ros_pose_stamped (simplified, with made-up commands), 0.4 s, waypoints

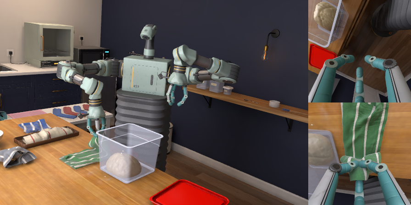R 542 -100 1010, 2 13 -99, -87 -48 -8, 1, tips 0 -10 145, 7 2 144, -8 3 144. L 423 246 1199, 7 -5 -100, -88 -48 -4, 30, tips 0 23 146, 20 -12 147, -20 -11 147. Base. Camera 1901 460 1579, -95 -20 -25, -23 97 9
right_pose: {position: {x: 0.5416, y: -0.1004, z: 1.0095}, orientation: {x: -0.859, y: 0.507, z: 0.022, w: 0.061}}
right_gripper: {position: 0.0012}
right_thumb: {thumb_x: 0.0000, thumb_y: -0.0097, thumb_z: 0.1445}
right_index: {index_x: 0.0069, index_y: 0.0024, index_z: 0.1438}
right_middle: {middle_x: -0.0083, middle_y: 0.0033, middle_z: 0.1437}
left_pose: {position: {x: 0.4233, y: 0.2462, z: 1.1987}, orientation: {x: 0.858, y: -0.511, z: 0.043, w: 0.002}}
left_gripper: {position: 0.0302}
left_thumb: {thumb_x: 0.0000, thumb_y: 0.0230, thumb_z: 0.1465}
left_index: {index_x: 0.0201, index_y: -0.0116, index_z: 0.1467}
left_middle: {middle_x: -0.0202, middle_y: -0.0114, middle_z: 0.1466}
base: {forward: 0.0000, left: 0.0000, turn_left: 0.000}

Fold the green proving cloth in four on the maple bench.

right_pose: {position: {x: 0.5472, y: -0.1041, z: 1.0104}, orientation: {x: -0.859, y: 0.507, z: 0.023, w: 0.063}}
right_gripper: {position: 0.0000}
right_thumb: {thumb_x: 0.0000, thumb_y: -0.0015, thumb_z: 0.1401}
right_index: {index_x: -0.0040, index_y: -0.0021, index_z: 0.1371}
right_middle: {middle_x: 0.0035, middle_y: -0.0022, middle_z: 0.1373}
left_pose: {position: {x: 0.4231, y: 0.2468, z: 1.1986}, orientation: {x: 0.855, y: -0.517, z: 0.042, w: 0.001}}
left_thumb: {thumb_x: 0.0000, thumb_y: 0.0227, thumb_z: 0.1465}
left_index: {index_x: 0.0198, index_y: -0.0113, index_z: 0.1467}
left_middle: {middle_x: -0.0203, middle_y: -0.0113, middle_z: 0.1466}
base: {forward: -0.0004, left: 0.0002, turn_left: 0.000}
